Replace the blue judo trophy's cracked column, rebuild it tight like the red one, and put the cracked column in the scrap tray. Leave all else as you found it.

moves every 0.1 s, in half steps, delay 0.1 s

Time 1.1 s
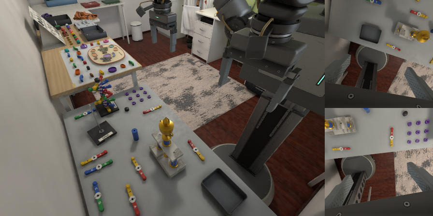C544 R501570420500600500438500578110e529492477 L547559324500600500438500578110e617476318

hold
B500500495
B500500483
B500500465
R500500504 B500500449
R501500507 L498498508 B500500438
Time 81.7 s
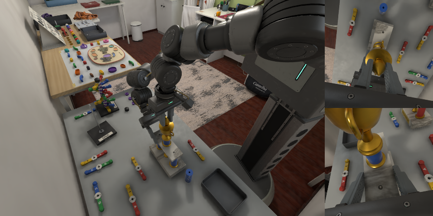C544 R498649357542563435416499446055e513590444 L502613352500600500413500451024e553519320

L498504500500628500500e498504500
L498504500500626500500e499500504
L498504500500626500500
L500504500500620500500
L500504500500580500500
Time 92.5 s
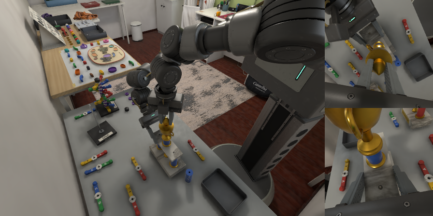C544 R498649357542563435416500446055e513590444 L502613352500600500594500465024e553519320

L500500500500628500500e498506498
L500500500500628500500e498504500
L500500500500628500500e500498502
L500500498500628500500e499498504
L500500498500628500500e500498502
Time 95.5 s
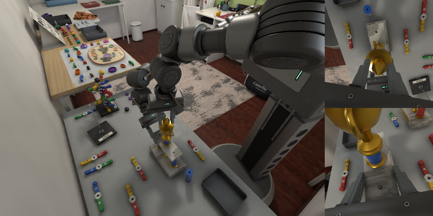C544 R498649357542563435416500446055e513590444 L502614352500600500404500471034e551522318

L500500500500372502500
L500500498500372500500e495516493
L500500500500372500500e500502500
L502500502500372500500e500498502
L502500502498372500500e500500502
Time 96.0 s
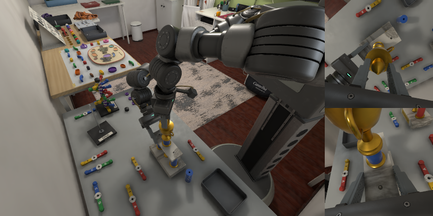C544 R498649357542563435416500446055e513590444 L502614352500600500484500401034e550527316

L500500500498372500500e500500502
L500500500500372500500e500500502
L500500500500372500500e500502498
L500498498500370500500e500502498
L500500500500370500500e500500500
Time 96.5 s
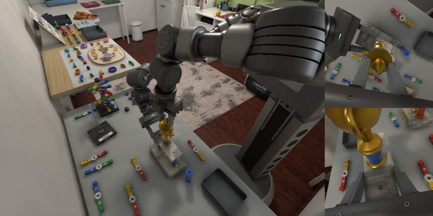C544 R498649357542563435416500446055e513590444 L502614352500600500582500443034e550528316

L500500500500372500500e502494502
L500500500498372500500e502496502
L500500500498372500500e500502500
L500500500500374500500e498502502
L500500500500382500476e500502498
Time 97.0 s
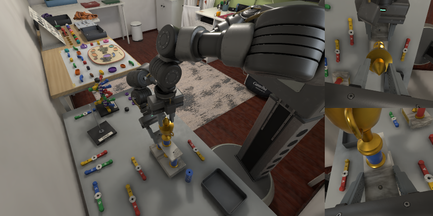C544 R498649357542563435416500446055e513590444 L502614352500600500587500550034e550527316

L500498500500422500500
L500500500500466500500
hold
hold
L500500498
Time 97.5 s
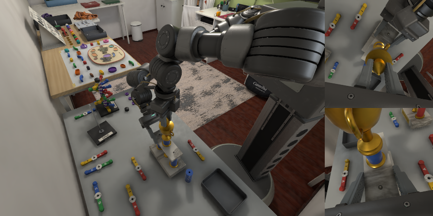C544 R498649357542563435416499446055e513590444 L502613352500600500555500583024e550528316

L500500498500510500500
L500500498500552500500
L500500498500596500500e507474511
L500500498500624500500
L500500498500630500500
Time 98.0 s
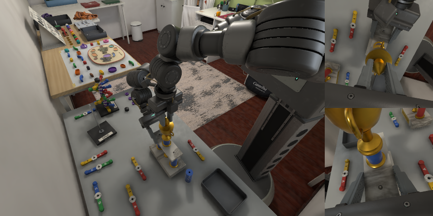C544 R498649357542563435416499446055e513590444 L502613352500600500585500552024e550526317

L500500498500630500500
L500500498500630500500
L500500498500630500500e507484511
L500500498500628500500e501494504
L500500498500630500500e500500502
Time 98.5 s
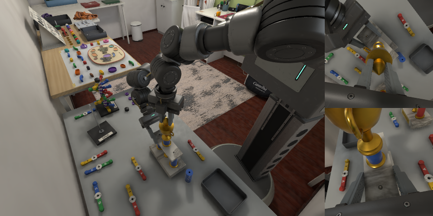C544 R498649357542563435416499446055e513590444 L502614352500600500584500446024e552520320

L500500498500630500500e500500500
L500500498500628500500e500502500
L498500498500628500500e500500500
L498500498500630500500e500500500
L500500498500628500500e500498500
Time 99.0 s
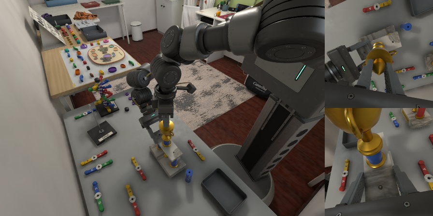C544 R498649357542563435416499446055e513590444 L502614352500600500487500401024e553520320

L500500500500628500500e500500500
L500500500500628500500e500500500
L500500500500628500500e500500500
L500500500500630498500e500500500
L500500500500628498500e500500500
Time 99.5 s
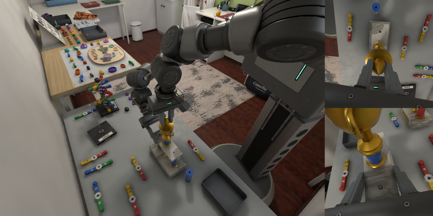C544 R498649357542563435416500446055e513590444 L502614352500600500405500469024e553520320

L500500500500628498500e502496502
L500500500500628498500
L500500500500620498500
L500500500500578500500
L500500498500532500500
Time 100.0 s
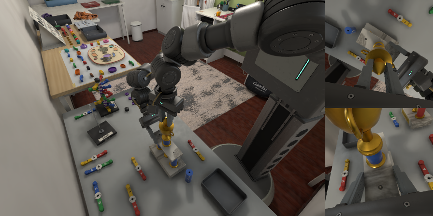C544 R498649357542563435416499446055e513590444 L502614352500600500427500569024e553517322

hold
hold
L500500498500500500510
hold
hold
L500500500
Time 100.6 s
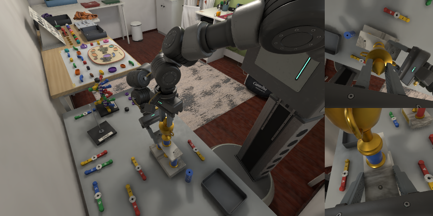C544 R498649357542563435416500446055e513590444 L502614352500600500432500573033e554516322

L500500502500492500500
L500500502500450500500
L500500500500404500500
L500500500500376500500
L500500500500372500500
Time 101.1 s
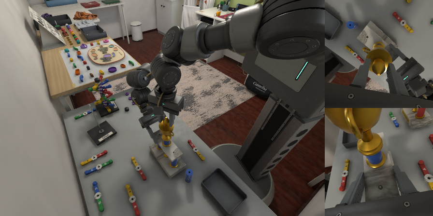C544 R498649357542563435416500446055e513590444 L502614352500600500407500538034e553518321

L500500500500372500500
L500500500500372500500
L502500500498372500500
L502500500498372500500
L500500500500372500500e497514496
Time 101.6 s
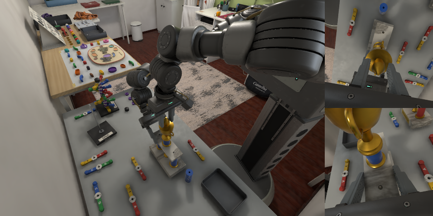C544 R498649357542563435416500446055e513590444 L502614352500600500426500432034e550526317

L500500500500372500500e500502500
L500498500500372500500e500498502
L500500502498374500500e502498500
L500500500498372502500e500500500
L500500500500372500500e500498500
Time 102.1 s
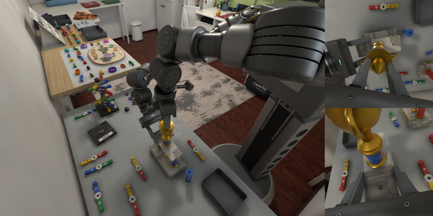C544 R498649357542563435416500446055e513590444 L502614352501600500528500404034e550528316

L500500500500372500500e503498496
L500500500500372500500e500502500
L500500500498372500500e500502502
L500500500500372500500e500498502
L502500500500372500500e500498500
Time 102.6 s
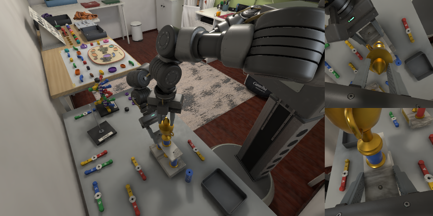C544 R498649357542563435416500446055e513590444 L502614352500600500599500485034e550528316

L502500500500372500500e500502498
L500500500500374500500e500500500
L500500500500380500476e500500500
L500498500500422500500
L500500500500466500500
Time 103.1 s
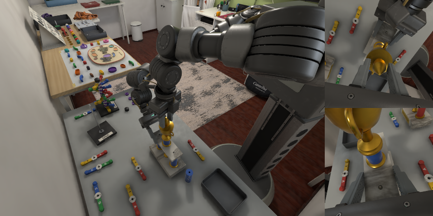C544 R498649357542563435416500446055e513590444 L502614352500600500561500579034e550528316

L500500500
hold
hold
L498500500500510500500
L498500500500550500500
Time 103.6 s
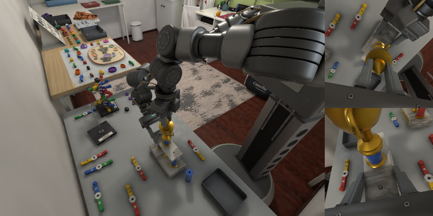C544 R498649357542563435416499446055e513590444 L502614352500600500556500583024e550528316

L500500500500596500500
L500500500500622500500e510468513
L500500500500630500500
L500500500500630500500
L500500500500630500500
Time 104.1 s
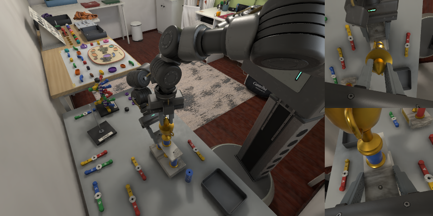C544 R498649357542563435416499446055e513590444 L502614352500600500600500509024e551523318

L500500500500628500500e505486507
L500500500500628500500e500498502
L500500500500628500500e500500500
L500500500500630500500e500500500
L500500500500630500500e500500500
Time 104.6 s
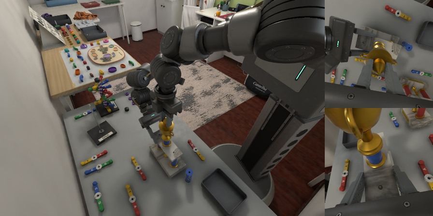C544 R498649357542563435416500446055e513590444 L502614352500600500551500414024e552520320

L500500498500628500500e500500500
L500500498500628500500e500500500
L500500498500628500500e500500500
L500500498500628500500e500498500
L500500498500628500500e500500500
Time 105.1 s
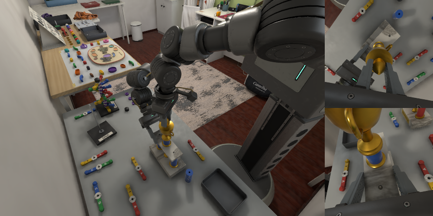C544 R498649357542563435416499446055e513590444 L502614352500600500445500416024e552520320

L500500498500628498500e500500500
L500500498500628498500e500502500
L500500498500628500500e498502500
L500500498500630500500e502496500
L500500498500628500500
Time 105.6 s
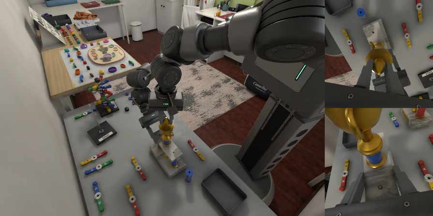C544 R498649357542563435416500446055e513590444 L502614352500600500401500513024e552520320

L500500498500620500500
L500500498500576500500
L498500498498534500500
hold
hold
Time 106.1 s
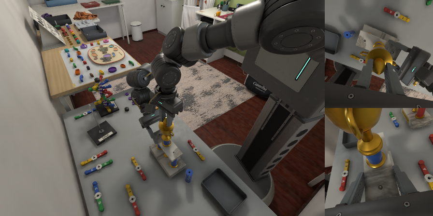C544 R498649357542563435416500446055e513590444 L502614352500600500432500574024e554516322

L500500498500498500510
hold
hold
hold
L500500500498492500500
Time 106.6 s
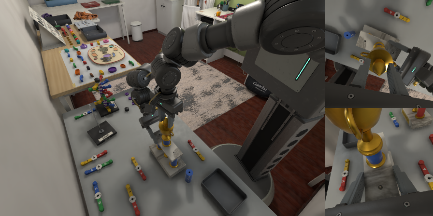C544 R498649357542563435416500446055e513590444 L502614352500600500432500573034e554516322

L500500500500454500500
L500500502500412500500
L498500500500386500500
L500500500500382500500
L500500500500382500500
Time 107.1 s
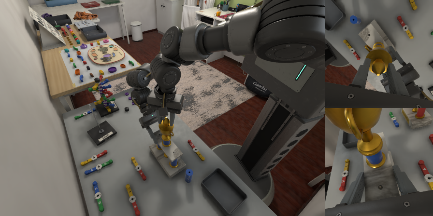C544 R498649357542563435416500446055e513590444 L502614352500600500402500520034e552520320

L500500500500380500500
L500500500498380500500
L500500500498382500500
L502500500500380500500e495518491
L500500500500380502500e499506494
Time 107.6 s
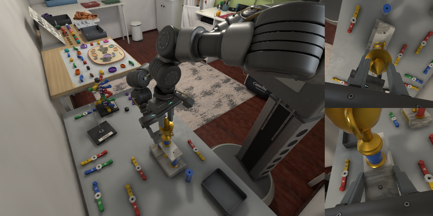C544 R498649357542563435416500446055e513590444 L502614352501600500433500426034e550527317

L500500500500382502500e498502500
L500498502500382500500e500498502
L502500502500380500500e500500502
L500500500500380500500e498504502
L500500500500382500500e500500502
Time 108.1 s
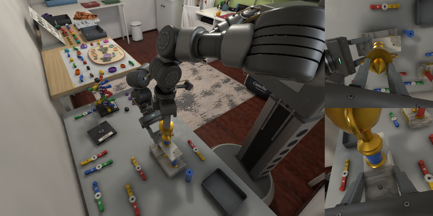C544 R498649357542563435416500446055e513590444 L502614352500600500531500405034e550528316

L500498498500382500500e500500500
L502498500498382500500e500502500
L502500500500382500500e497500504
L500500500500382500500e502494502
L500500500500382500500e500500500
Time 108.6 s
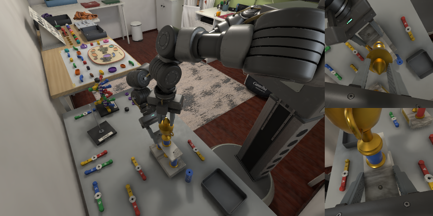C544 R498649357542563435416500446055e513590444 L502614352500600500598500478034e550528316

L500500500500382500500e500500500
L500500500500380500500e500500500
L500500500500380500500e500500500
L502500500500380500500e498502502
L500500500500380500500e500500500
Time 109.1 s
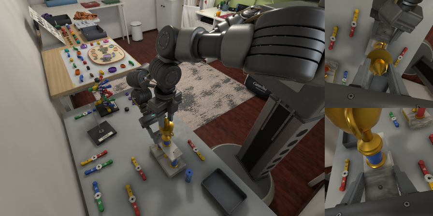C544 R498649357542563435416500446055e513590444 L502614352500600500568500573034e550528316

L500500500500390500500e500500500
L500500500500428500500
L502500500500470500500
hold
hold
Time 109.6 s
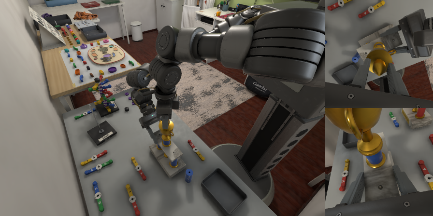C544 R498649357542563435416500446055e513590444 L502614352500600500511500599034e550528316

L500498500
L500498500500500500476
hold
hold
hold
L500500498498526500500
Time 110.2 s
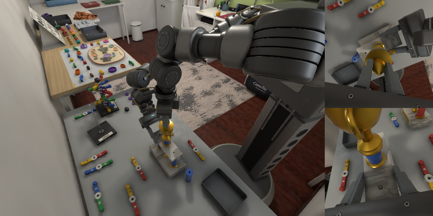C544 R498649357542563435416500446055e513590444 L502614352500600500511500599024e550528316

L500500498500572500500
L500500498500610500500
L500500498500622500500e508472513
L500500498500624500500
L500500498500624500500
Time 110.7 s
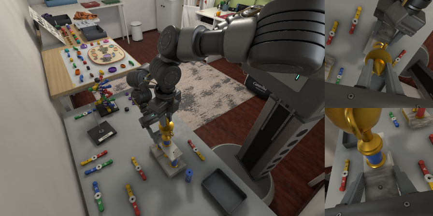C544 R498649357542563435416500446055e513590444 L502614352501600500575499566024e551524318

L500500498500626500500
L498500498500626500500e505488507
L498500498500624500500e500500502
L498500498500624500500
L498500498500624502500e500498502
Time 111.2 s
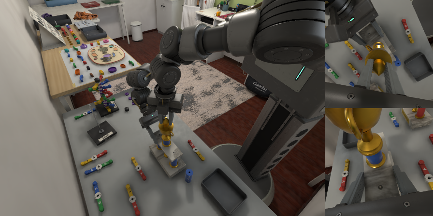C544 R498649357542563435416500446055e513590443 L502614352501600500593499464024e552521320

L498500498500624502500e499504496
L498500498500624500500e501502496
L498500498500626500500e500500500
L498500498500626500500e500500500
L498500500500626500500e502498500
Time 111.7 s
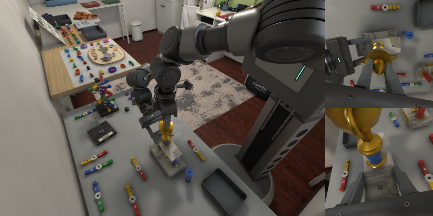C544 R498649357542563435416500446055e513590443 L502614352501600500512499401024e552520320

L498500500502624500500e500498500
L498500500502626500500e500500498
L498500500502626500500e501502496
L498500500502624500500e500500498
L498500500502624500500e500498500
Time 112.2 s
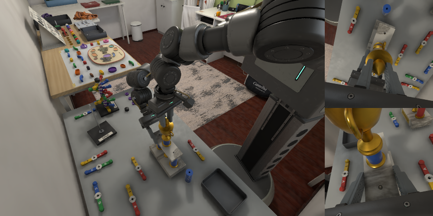C544 R498649357542563434416500446055e513590444 L502614352501600500418500442024e552520320

L498500500500626500500e500500500
L498500500500626500500e500502500
L498500500500626500500
L498500500502626500500
L500500502502626500500
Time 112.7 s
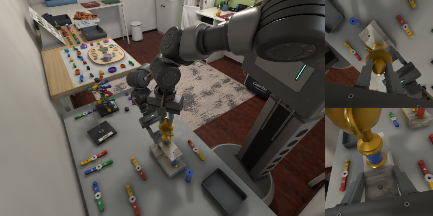C544 R498649357542563434416500446055e513590444 L502614351500600499411501545025e552520321

L500500502500598500500
L500500500500554500500
hold
hold
hold
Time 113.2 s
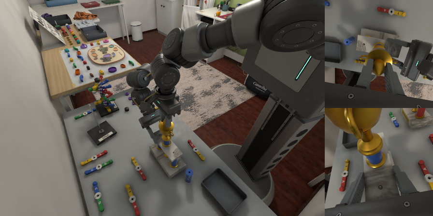C544 R498649357542563434416500446055e513590444 L502614352500600500448500586024e554516324

R500500500500500500514 L502500500500500500520
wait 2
R500500500
L500498500
hold
R497494508 L500490500
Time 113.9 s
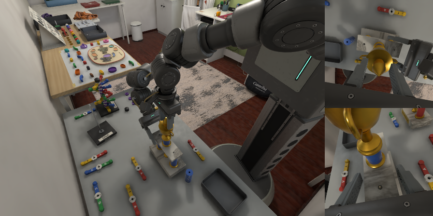C544 R498649357542563434416500446069e513590443 L502614352500600500448500586044e554516324

R489482519 L500476500
R477468533 L500458500
R470454546e483456534 L502442498500498500500
R464442558e480440544 L511442491500490502500
R464432560e482434542 L521456481501480504500e522472456
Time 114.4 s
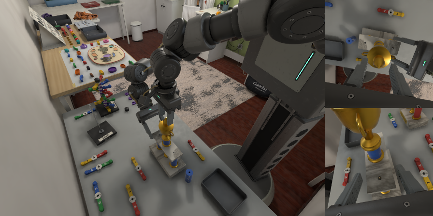C544 R494644363542563434416500446069e511585448 L502607352500600500448500585044e556511324

R464422558e485430540 L533474466505464507500e522478424
R465412554e487420539 L545492451509450509500e527482401
R465404552e490418533 L552512444513438512503
R467406550e495418526 L553534447515428512500
R474420543e498428518 L546556456517422512507
